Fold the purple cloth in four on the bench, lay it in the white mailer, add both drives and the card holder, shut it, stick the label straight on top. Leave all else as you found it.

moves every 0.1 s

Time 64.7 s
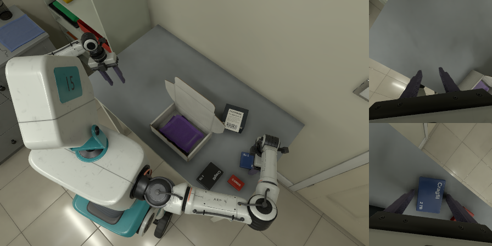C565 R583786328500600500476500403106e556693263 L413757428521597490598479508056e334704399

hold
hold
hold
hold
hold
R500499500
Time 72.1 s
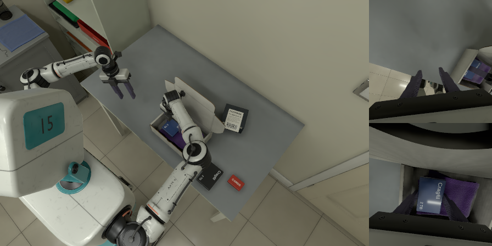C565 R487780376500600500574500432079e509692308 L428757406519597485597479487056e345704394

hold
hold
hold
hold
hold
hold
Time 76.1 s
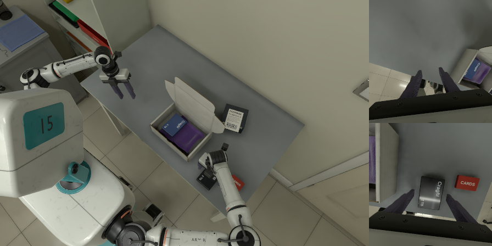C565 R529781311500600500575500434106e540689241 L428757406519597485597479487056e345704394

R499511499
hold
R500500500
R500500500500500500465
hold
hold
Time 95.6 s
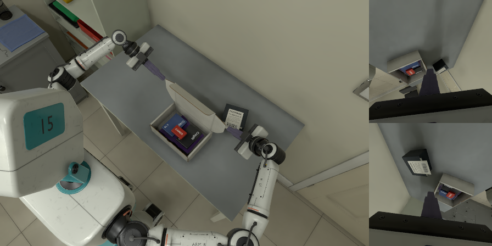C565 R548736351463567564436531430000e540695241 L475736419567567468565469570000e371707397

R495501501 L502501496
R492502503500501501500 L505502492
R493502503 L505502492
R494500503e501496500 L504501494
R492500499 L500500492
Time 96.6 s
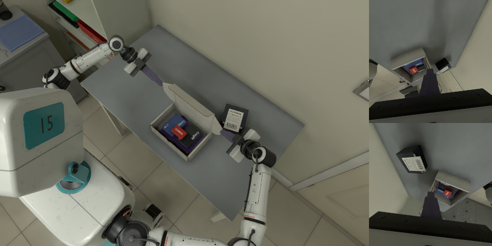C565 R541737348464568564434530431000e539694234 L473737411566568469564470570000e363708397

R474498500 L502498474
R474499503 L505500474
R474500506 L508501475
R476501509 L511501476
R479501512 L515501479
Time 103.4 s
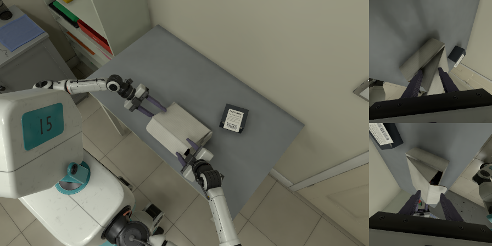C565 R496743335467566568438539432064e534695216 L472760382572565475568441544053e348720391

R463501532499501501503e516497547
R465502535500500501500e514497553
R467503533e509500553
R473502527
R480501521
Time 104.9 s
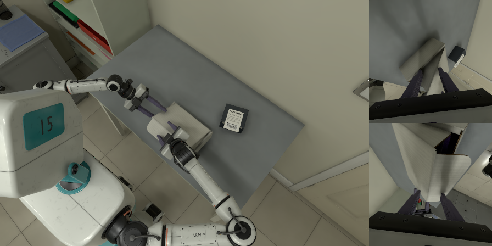C565 R477750358466565568437537432067e540698249 L472760382572565475568442544052e349720391

R512514512
R512511513
R511509512
R508511508500500499500
R504513504
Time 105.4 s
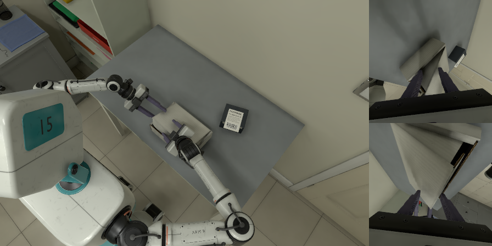C565 R481756363465566567437537431067e539701252 L471761382572565475568442544052e349720391

R502513501
R501513500500500500504e500502500 L500506501500500501505
R500510499495501504500 L497501504
R499505498489501508506 L494495508500500501508
R499503496488500509500 L492488511
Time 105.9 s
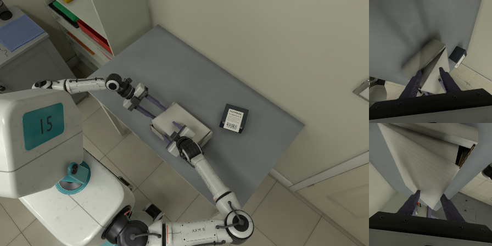C565 R481761362461568563435529429069e539701254 L470760383571566475569443544060e347719391

R497501496490500509500 L493481513
R494505494493500506500 L492479514
R493509493495500504500 L491479515
R495512494 L492481514
R497513496 L495485510
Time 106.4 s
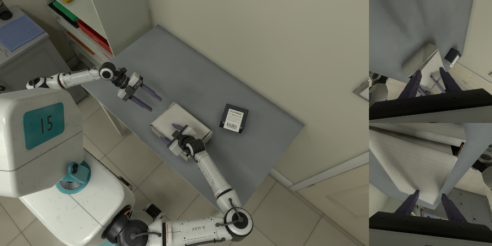C565 R479762360455570556433515427074e539702255 L465750390571566475569442544060e345715392

R497514497 L498491506
R498512498
R499508499
R499504499
hold
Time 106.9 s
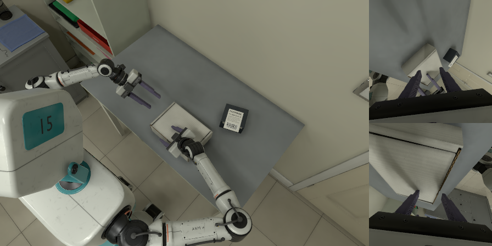C565 R478767359455569556433515427074e539704255 L464747392571566475569442544060e344714392

hold
hold
hold
R500492499
R502482499499500500472
R510475502503499499500
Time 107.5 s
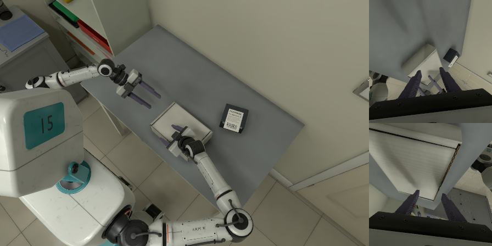C565 R479762359455569556433515427074e539702254 L465747392571566475569443544060e344714392

R521479501506498497500
R536486502511496495500
R546493503514495493500e500506474
R551497503515495492500e499507474
R551498502516496491500
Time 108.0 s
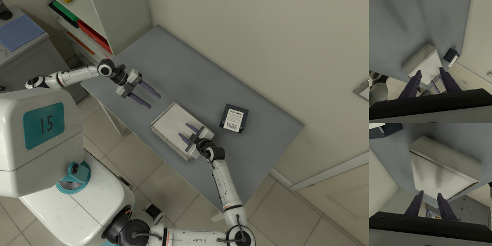C565 R502756360458561567442539428046e539703242 L465747392571566475569442544060e344714392

R550497501516496490500
R550496501515496489500
R550497500514496489500
R549498499514497489500
R549499497515497488500
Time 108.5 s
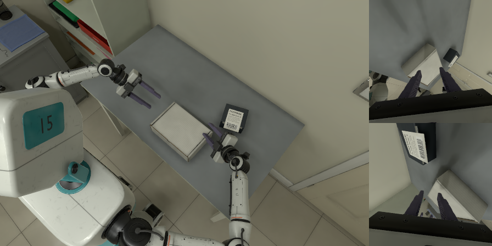C565 R529755360464548580458568440046e537710234 L465747392571566475569443544060e344714392

R549501496514497487500
R549505495513498487500
R549508494513498487500
R547510493513498487500
R544511494511499488500
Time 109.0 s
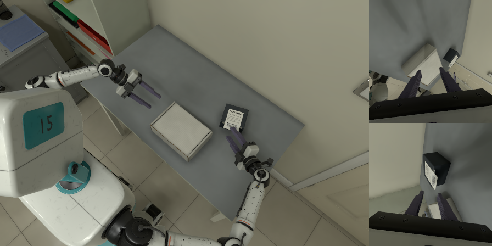C565 R556758356470535589479588458046e535720235 L465747392571566475569443544060e344714392

R534512499508499490500
R523510502506499493500
R512506503503500496500
hold
hold
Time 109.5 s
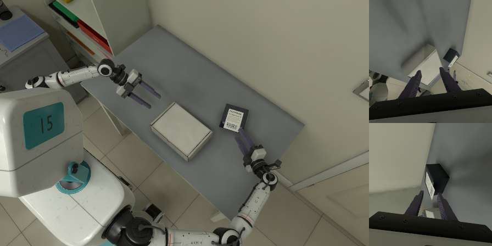C565 R565762356472531591487593465046e533725242 L465747392571566475569443544060e344714392

hold
R497503508e501499504
R494506516e500501511 Le499497501
R494506520
R495506518
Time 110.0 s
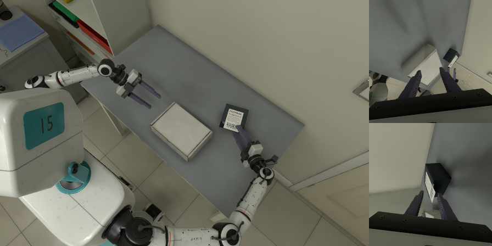C565 R563764363472531591487593464046e533725246 L465747392571566475569442544060e344713392

R496504512
R498503507
hold
hold
R500500500500501500460
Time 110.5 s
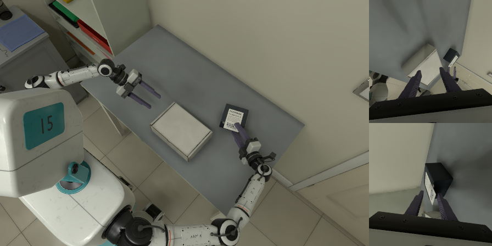C565 R562765366472531591487593464046e533726250 L465747392571566475569443544060e344713392

R500500500500501500460
R500500500500500500460
R500500500500500500464
hold
hold
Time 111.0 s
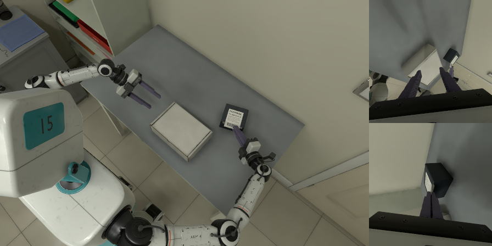C565 R562765366473531591487593465000e533726249 L465747392571566475569443544060e344713392

R500499500
R500494500
R500487499
R500483499
R500482499
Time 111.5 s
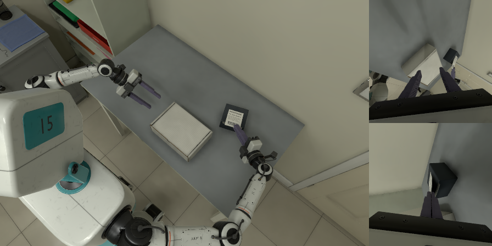C565 R562759366473531591487593465000e534724247 L465747392571566475569443544060e344713392

R500479501
R500477500
R500476500
R500478500
R500487500
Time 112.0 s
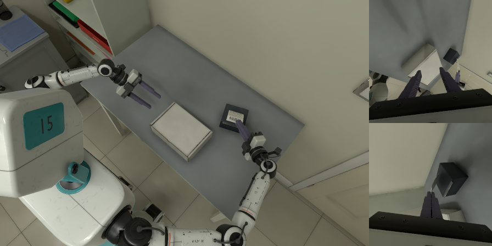C565 R562747366473531591487593465000e536719244 L465747392571566475569443544060e344713392

R500496500501499500500
hold
hold
hold
hold
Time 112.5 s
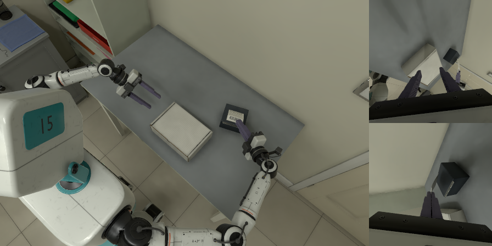C565 R562747366472530591487593465000e536719245 L465747392571566475569443544060e344713392

hold
R499500501
hold
hold
hold
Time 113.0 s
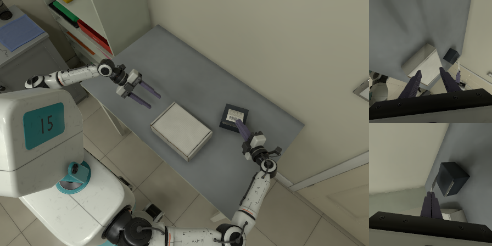C565 R561747366472530591487593465000e536719245 L465747392571566475569443544060e344713392

R490498499499502499500 L509504496496498505460
R479496498499504498500 L519508493492495510460
R468495496499506498500 L525510490489494512460
R460494495499508499500 L527511491489493513500
R453494492500509502500e500479469 L527511491489493513500
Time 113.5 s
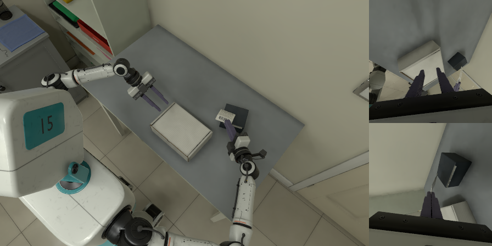C565 R546745364483533593486592465000e536715232 L476752388559574469573466559029e360713395

R453494491501508505500 L526510491490493513460
R466496493501505505500 L519507494494495509500
R480498496500502504500 L511504497497497505500
R486499498500502503500 L507502498498498504500
R487499498500502503500 L506502498498498503500
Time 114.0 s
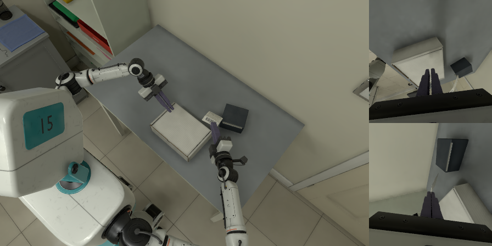C565 R532743361489531594476591467000e536706225 L484754385551578465573482567006e376712395

R487500498500501503500 L507503498498498503500
R486500498500501502500 L507503498498498503500
R484499499501501502500 L507502497498498503500
R484498497501502503500e504468510 L507503498497498504500e505499498
R478501494500504504500e503465513 L511504497496497506500e519495497
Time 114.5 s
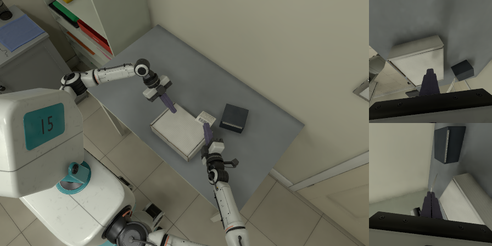C565 R523743360490528595470590470000e538695227 L488757384547580463570491570000e382712395

R470500492500506505500e502473511 L515505496496496508500
R464503493500507504500e502490515 L514504495496496507500
R457505496500507500500e504500523
R455507500499507496500e505507535 L501501500
R460509504498506491500e504511545
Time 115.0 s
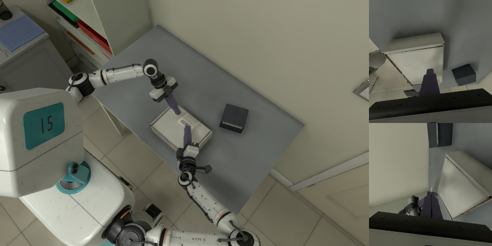C565 R501745358503529596466590474000e539690239 L492758383542582461568500574000e391710393

R470511505497504490500e500511547
R483513504498502493500
R492514502500501496500
R497515500500501498500
R498515498
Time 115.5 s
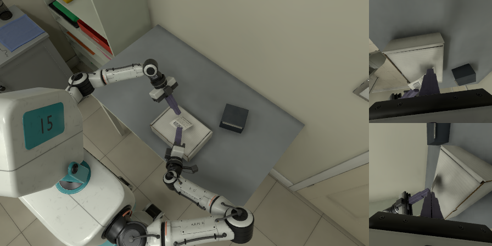C565 R493753359509531595475593472000e539696255 L492758383542582461568500574000e391710393

R496515496
R496514495
R496514495
R497514496
R497512497
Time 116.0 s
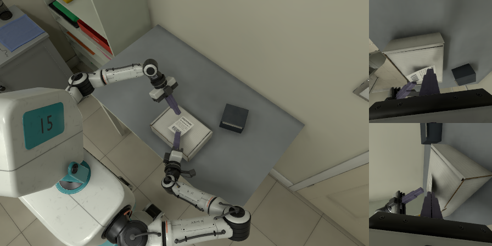C565 R492760357510531595475593473000e539702256 L492758383542582461568500574000e391710393

R498509498
hold
R500501500
hold
hold
L508503493
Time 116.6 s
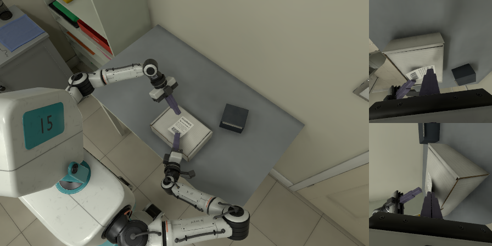C565 R491762357509531595475593472000e539704257 L492758383542582461568500574000e391710393

L516507486
L520509481
L521509481
L515510486
L509510492
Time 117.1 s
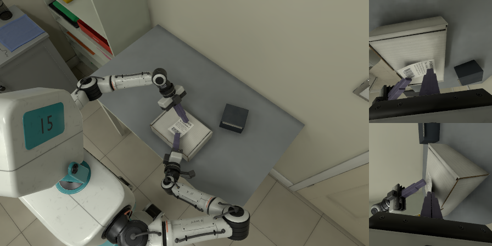C565 R491762357509531595475593472000e539704257 L502763374542582461568500574000e399712389

R500499500 L504511497
R500497500500500500514 L501511499
L500507500
hold
R500500500
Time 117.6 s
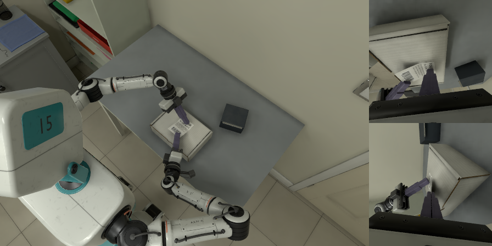C565 R491761357510531595475593472006e539703256 L503765373543582461568500574000e400713388

hold
hold
R501500499
R506500492e502501484
R511500485e503503469
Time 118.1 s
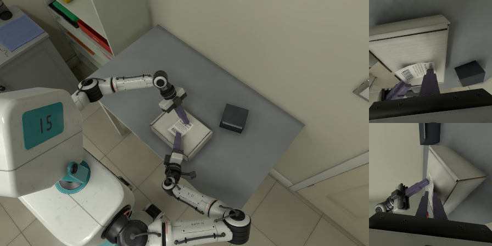C565 R493761354509531595475593472014e539703254 L503765373543582461568500574000e400714388

R515499482e503499463
R518496482e500497460 L499504500
R523489485e497494455 L497499498
R527484487500500500512 L494493494
R530479488 L488492486
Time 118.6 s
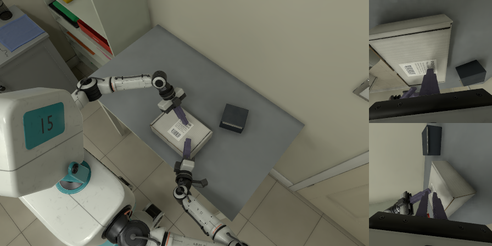C565 R505756346509531595475593472014e538701231 L501763371542582461568500574000e399713389

R532477489500500500540 L482498481
R532476491 L486507486
R531476492500500500540 L494512494
R526479494500500500520 L499509499
R519485496 L500504500
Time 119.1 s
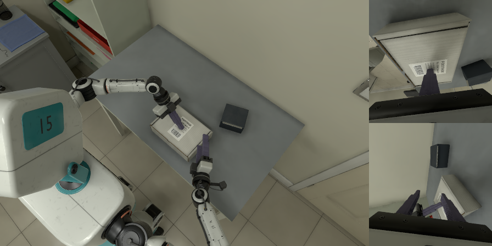C565 R520744341509531595475593472070e531695210 L496766366543582461568499574000e392715391

R510493498 L498499497
L494493494e496493504
R500499500 L488492486
L483498481
L487508486
